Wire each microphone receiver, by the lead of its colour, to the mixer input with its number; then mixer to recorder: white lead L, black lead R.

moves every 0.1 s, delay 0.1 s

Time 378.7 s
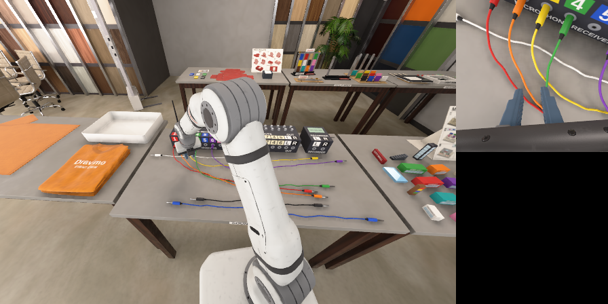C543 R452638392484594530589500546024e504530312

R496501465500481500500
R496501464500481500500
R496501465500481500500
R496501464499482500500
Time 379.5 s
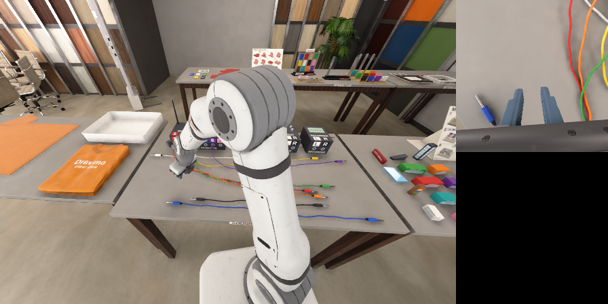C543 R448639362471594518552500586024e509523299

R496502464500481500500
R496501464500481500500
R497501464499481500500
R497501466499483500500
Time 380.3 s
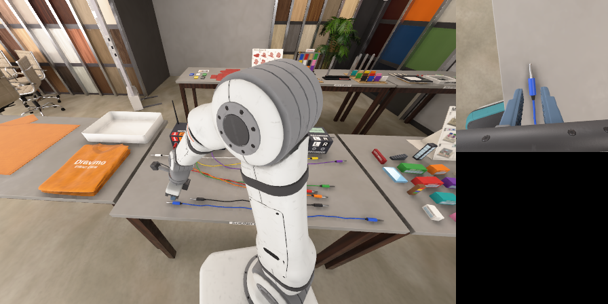C543 R445640338466594504510499600024e512520290

R501502500
R502518500
R503534499499499500500
R503537499
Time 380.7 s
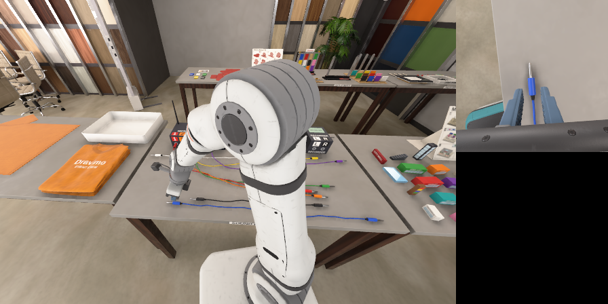C543 R446643338466594504510500600024e510521292

R502529499
R501518499
R500511500
R500505500
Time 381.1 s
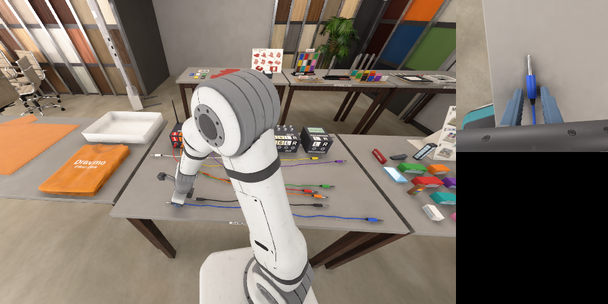C543 R447656337466594502509501600024e504525299

hold
hold
R500501500500500500475
hold
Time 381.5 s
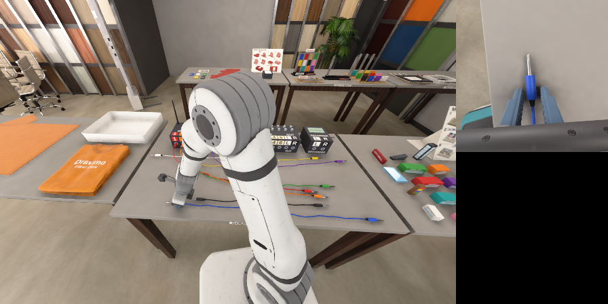C543 R447657338466594503509500600024e503525299

hold
hold
hold
hold
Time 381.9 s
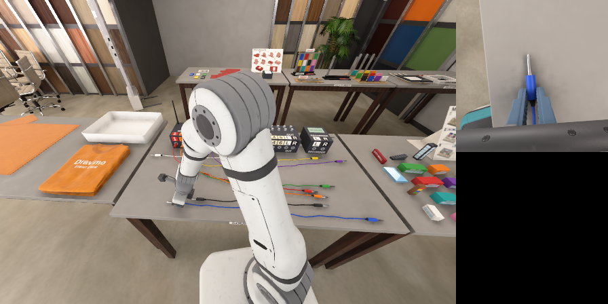C543 R447657338466594503509500600013e503525299

hold
hold
R500482501500501500500
R501465505500504500500
R505467516500510500500
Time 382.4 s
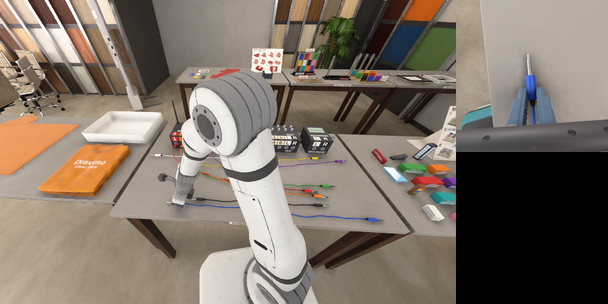C543 R447655337466594503509500600013e505524298

R507482526500516500500
R507492531500519500500
R507495531500520500500
R508497530500520500500
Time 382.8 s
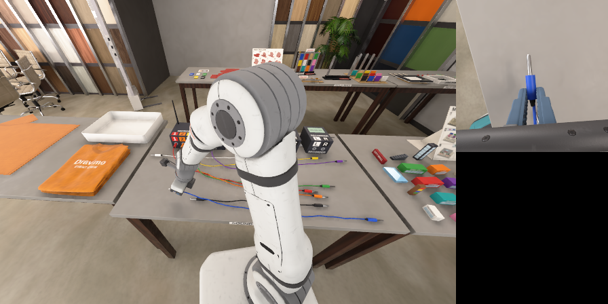C543 R449645347467594510529500596013e510522295

R508497531500519500500
R509497530501519499500
R509497530501520499500
R508497530500520500500
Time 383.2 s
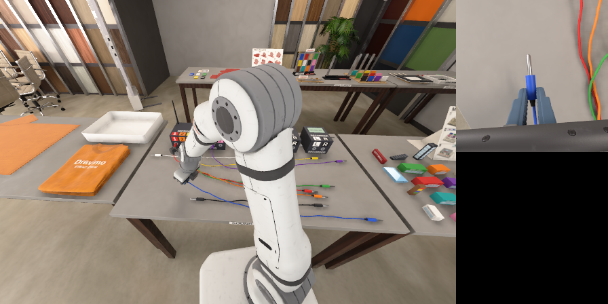C543 R452644360471594519555500584013e510523298

R508497530500520500500
R509497530500520500500
R509497530500519500500
R509497530500519500500
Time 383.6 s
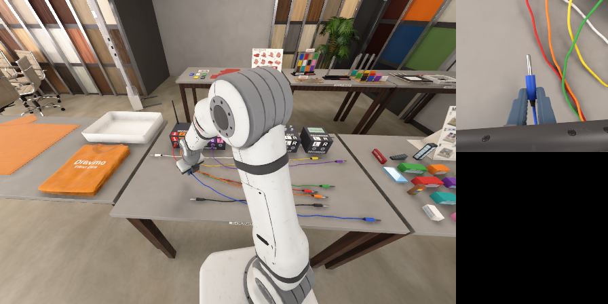C543 R456643373478594526577500564013e509525303

R509497529501520500500
R509497529501520499500
R509496529500520500500
R509497529500520500500
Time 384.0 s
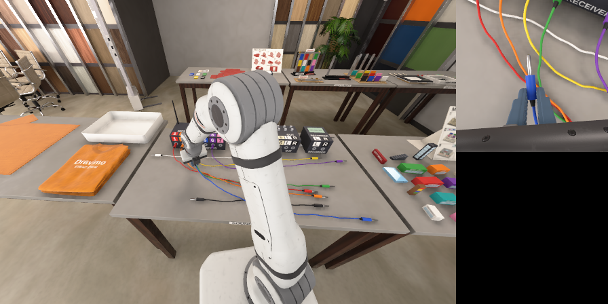C543 R460641385486594531592500540013e507527308

R509497529500519500500
R509497529500519500500
R509498529501519500500
R508505529501516499500
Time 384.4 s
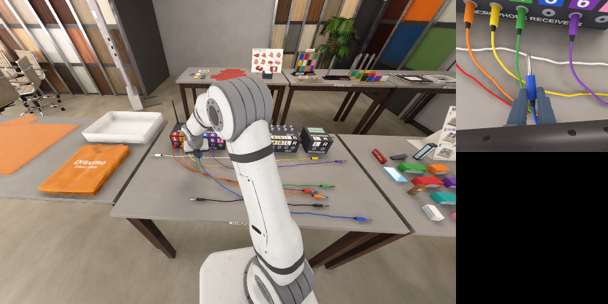C543 R464640398495594533599500513013e506531314

R506513529500512499500
R504520526500507500500
R502521520
R501513510
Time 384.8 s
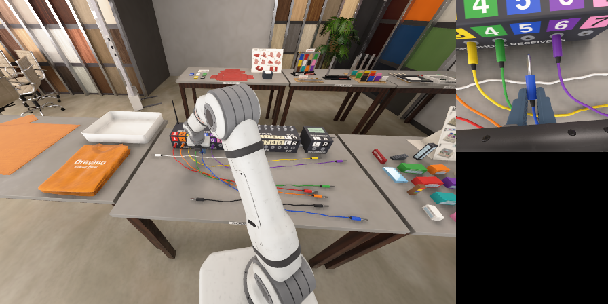C543 R467646410502594533600500494013e502539325

R500504503
R500499500
hold
hold
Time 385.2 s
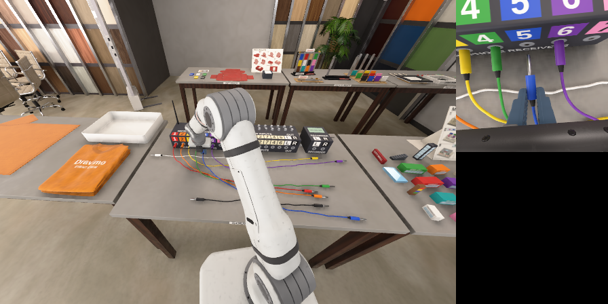C543 R467648412502594534600500494013e502540326

R500499503499500500500
R499499507498500500500
R499500510
R500501510
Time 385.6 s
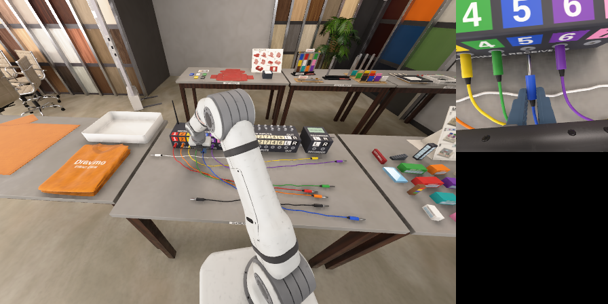C543 R466648414502595532600500494013e502541327

R501500511
R501499513
R501500514
R501500515
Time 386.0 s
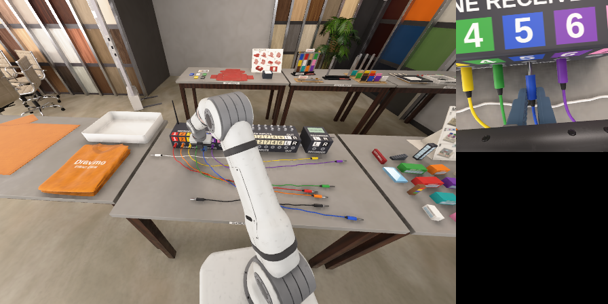C543 R467648419502595532600500494013e501544330

R501500516
R501499517
R501499516
R501499513
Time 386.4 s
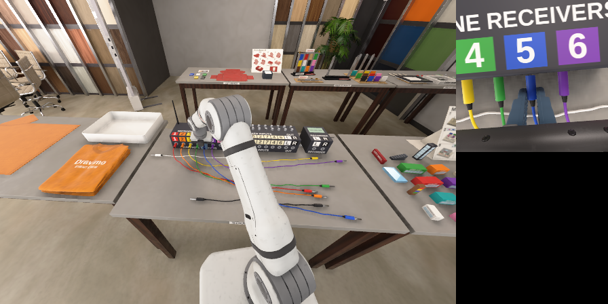C543 R467648424502595531600500494013e501547334

hold
hold
R500499505
R500499499
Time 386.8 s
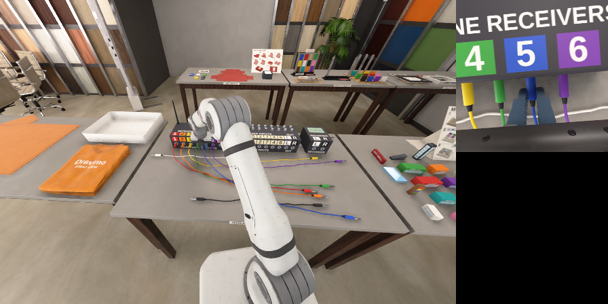C543 R467648424502595530600499494013e501547335

R500499498
R500498497501500500511
hold
hold
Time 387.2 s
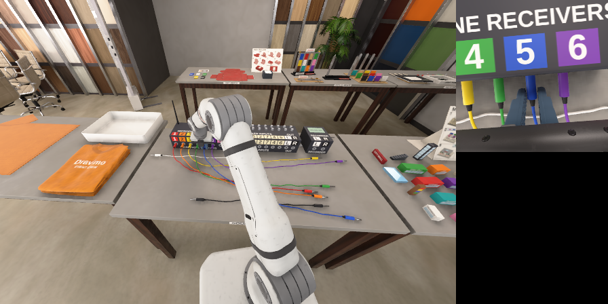C543 R467648423502595532600500494020e501546333

R500500500
hold
hold
hold
R502483494500501500500
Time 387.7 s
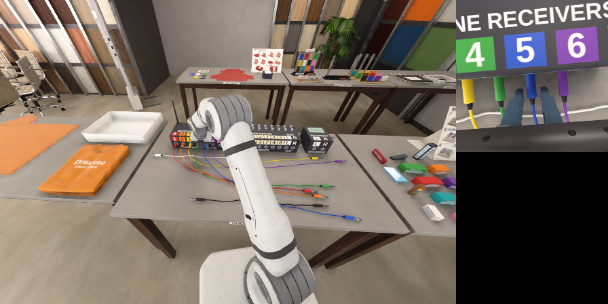C543 R467648423502595532600500494024e501546333

R507468487500503500500
R522469480501508500500
R538483476500513500500
R548494475500517500500
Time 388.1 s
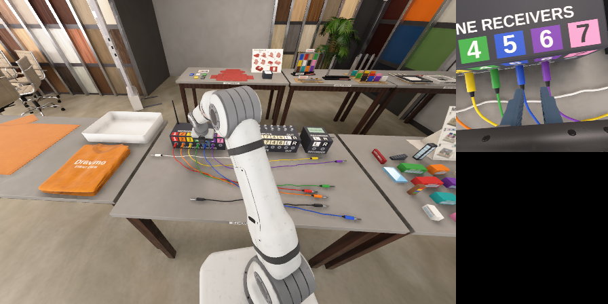C543 R473638417505594532599500486024e505539327

R551498474500518500500
R551501473500518500500
R551501474500518499500
R551501474500518499500
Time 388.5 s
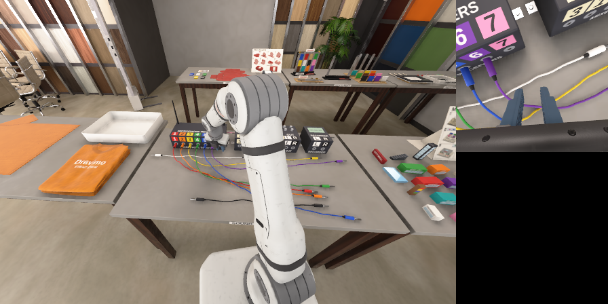C543 R497638405513594530591501458024e516529316

R550501474500518499500
R550501473500518500500
R551501474500518500500
R551501474499518499500
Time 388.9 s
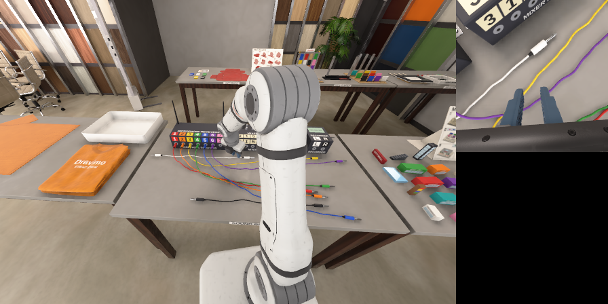C543 R516638395520594527579501438024e522525311

R550501473499518499500
R550501473500518499500
R551500473500518499500
R550500473500518499500
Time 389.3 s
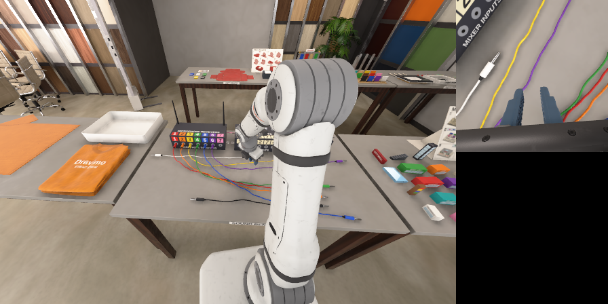C543 R537639383526594520560501420024e529522304

R550501473500518499500
R550501473500518500500
R550501473499518500500
R550501474499517499500
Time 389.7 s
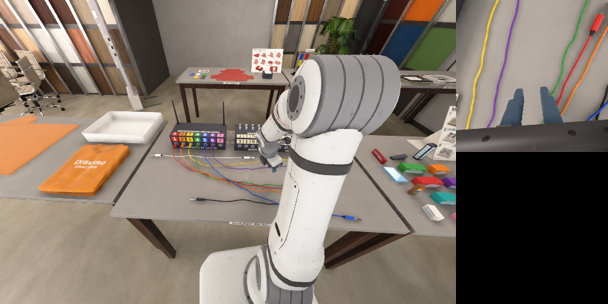C543 R559639372530594513537501407024e536520299

R550501473500518499500
R550501473500518499500
R550501473500518499500
R550501474500518499500
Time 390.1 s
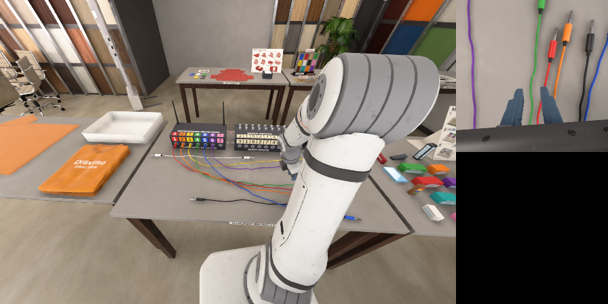C543 R580640360533594504511500401024e541519296

R550501474499518499500
R550501473499517499500
R546501475500516499500
R529500485500511499500
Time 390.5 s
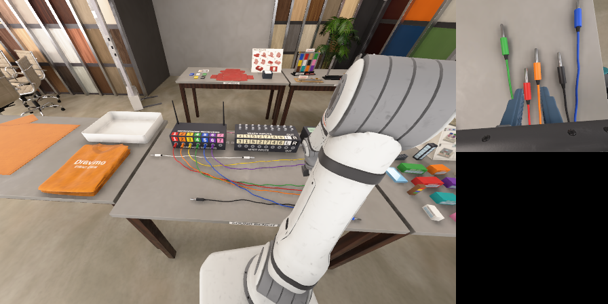C543 R600641349533594495486500401024e548519295

R511500495
hold
hold
R499508501501498505500
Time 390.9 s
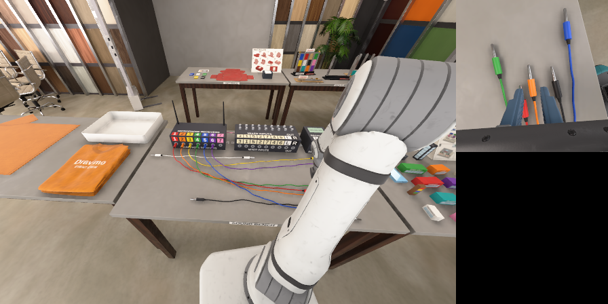C543 R606641346534594493479500402024e551520295

R498517502502496510500
R498523502502495511500
R497523501502495510500
R497522500501497507500
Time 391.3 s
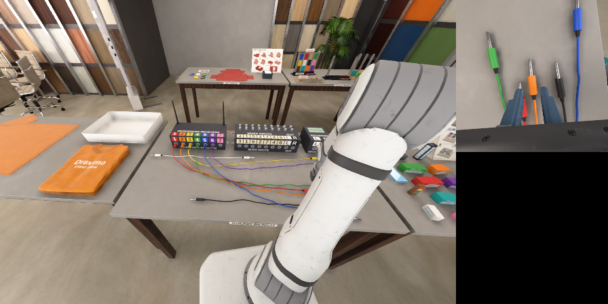C543 R605648347522598496484500401024e555522298

R499520500
R500515500
R500510500
R500505500
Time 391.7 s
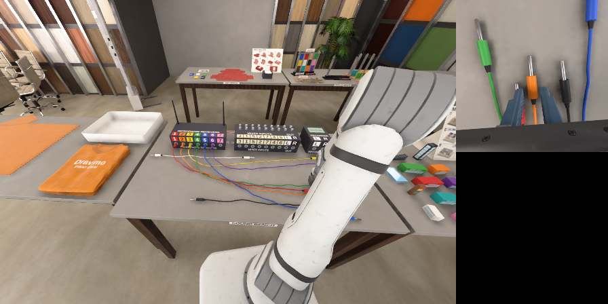C543 R604655347518598498486500401024e560524303

R499504499500500501477
hold
hold
hold
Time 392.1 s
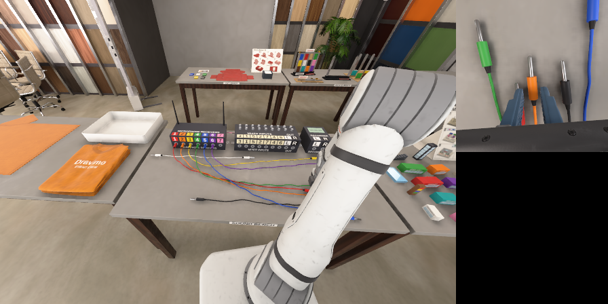C543 R605655347517598499486501401020e560524303

hold
hold
hold
hold
R497485501499498500500
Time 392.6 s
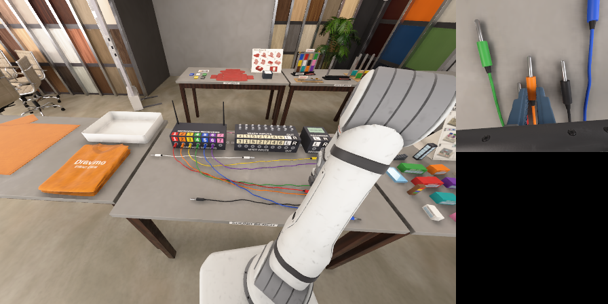C543 R605655347517598499486501401012e560525303

R495469504499496500500
R488468511500490499500
R482480517500484499500
R479491521500482499500
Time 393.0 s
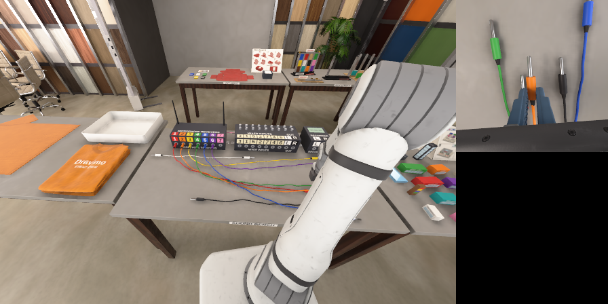C543 R602646349518598499493500400011e555521298

R478495522500481499500
R478496521500481498500
R478496522501481498500
R478497521501481499500
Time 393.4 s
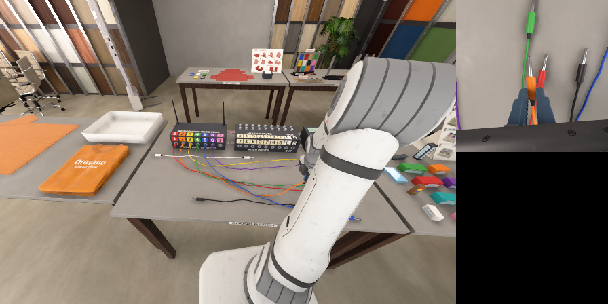C543 R593643358520598504521500402011e550521298

R478497521501481499500
R478497521501481499500
R478497521501481499500
R478497521501481499500
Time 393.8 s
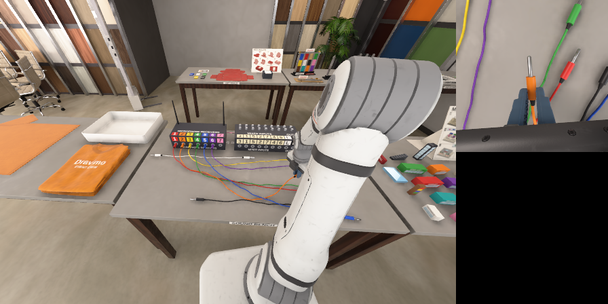C543 R583642367520597511547500412011e547520299

R478497522501481499500
R477496522501481500500
R477496521501481500500
R477497521501481499500
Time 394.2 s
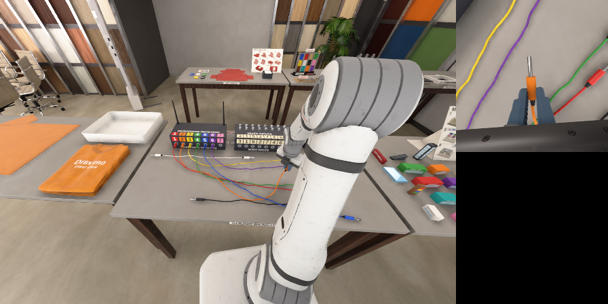C543 R574640376518597517570500428011e544521301

R477497521502481499500
R477497522502481500500
R477496521501481500500
R477496521501482500500
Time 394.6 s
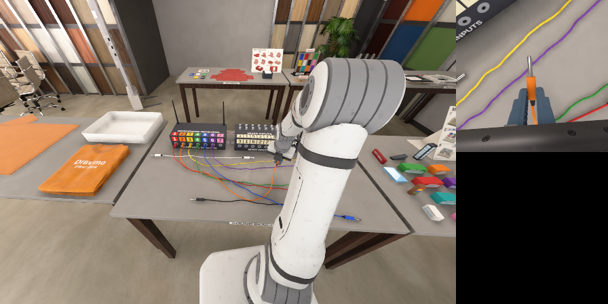C543 R564639385513596524587500451011e542522304

R477497521502482500500
R477497521502481500500
R477499521502481500500
R481505523502484500500
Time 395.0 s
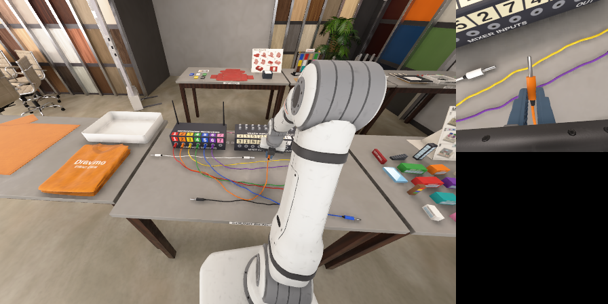C543 R554638394507596528597500476011e540523307

R487513524501489500500
R493519523500494500500
R498520519
R500513510501499500500
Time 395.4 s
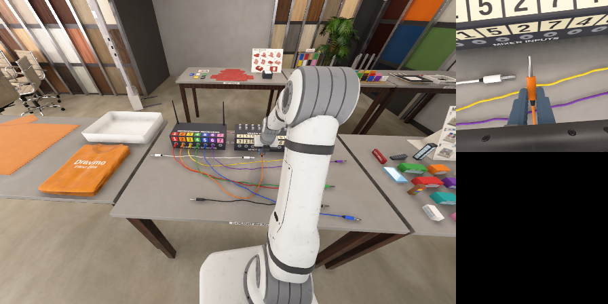C543 R548642404502595530600500493011e539527316

R501505503
hold
hold
R500500502497500500500
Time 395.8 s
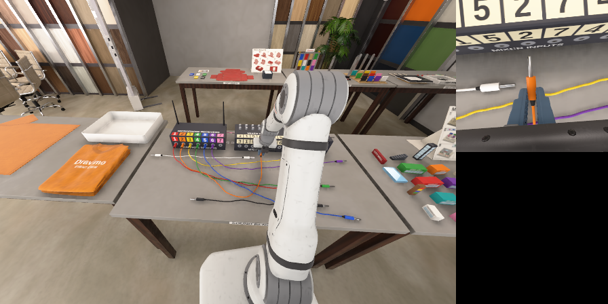C543 R548646407502595531600500494011e540529320

R500501504494500501500
R500501506493500501500
R501502505493500500500
R500501505494500500500
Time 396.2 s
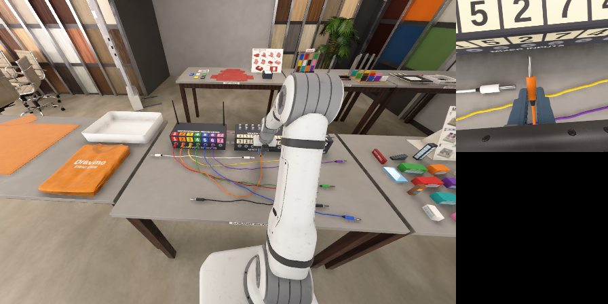C543 R549646408501597523600500494011e540532324

R500501506494500500500
R500501507
R501501509
R501499511
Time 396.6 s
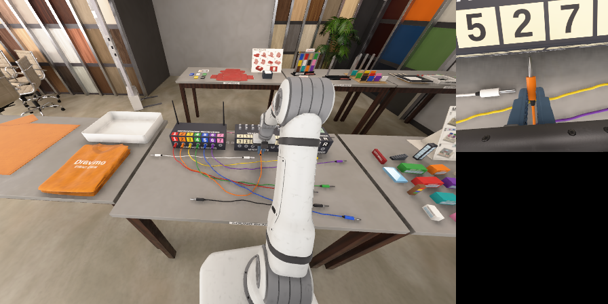C543 R549647411501599516600500494011e540534327

R501499513
R501500515
R501500515
R501500516
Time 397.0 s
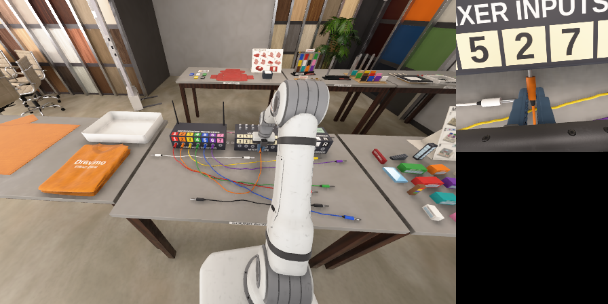C543 R549647416501599516600500494011e540537331

R501500517
R501500515
R501500512
hold
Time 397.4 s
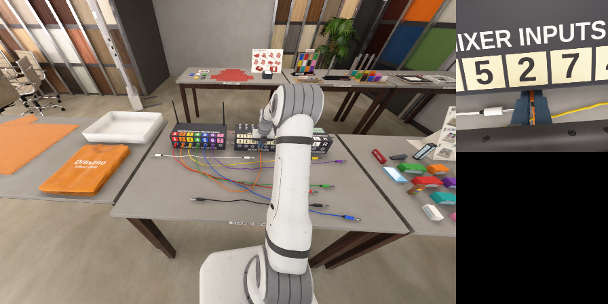C543 R549646421501599516600500494000e541539334

hold
hold
hold
R500501501500500500500
hold
